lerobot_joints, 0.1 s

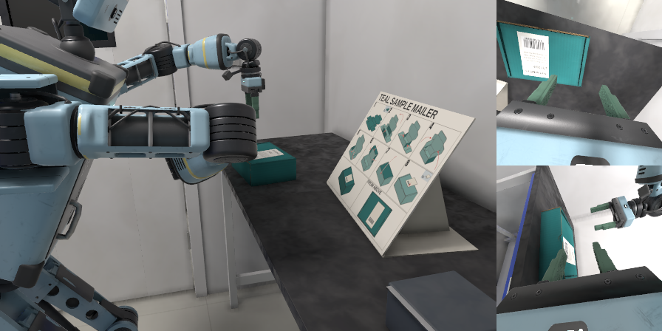R joints 115 5 -116 115 157 62 -157, 445 180 955, 62 79 -5, 2 4 100, 50. L joints 141 50 -107 80 -76 92 29, 576 366 1013, 1 -1 -100, -2 100 -1, 80. Torso joints 387. Base. Camera 302 -916 1235, 18 94 -30, 98 -21 -5
{"right_j1.pos": 115.1, "right_j2.pos": 5.1, "right_j3.pos": -115.6, "right_j4.pos": 114.5, "right_j5.pos": 156.6, "right_j6.pos": 62.3, "right_j7.pos": -157.1, "right_grip.pos": 46, "left_j1.pos": 140.6, "left_j2.pos": 49.7, "left_j3.pos": -107.0, "left_j4.pos": 79.8, "left_j5.pos": -76.0, "left_j6.pos": 92.0, "left_j7.pos": 29.2, "left_grip.pos": 73, "t1.pos": 386.9, "forward.pos": 0.0, "left.pos": 0.0, "turn_left.pos": 0.0}

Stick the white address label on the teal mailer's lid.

{"done": true}
